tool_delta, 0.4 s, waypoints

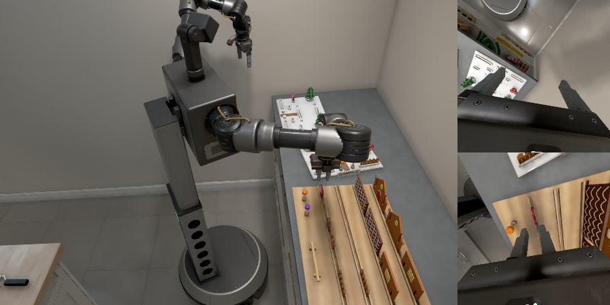R 293 1052 956, 0 100 0, 100 0 -5, 23. L 1 854 1666, 0 100 0, -39 0 92, 110. Base. Camera 1189, -7 67 74, 100 10 0

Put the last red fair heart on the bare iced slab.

R505504587499501498500 L500500500 B500500500
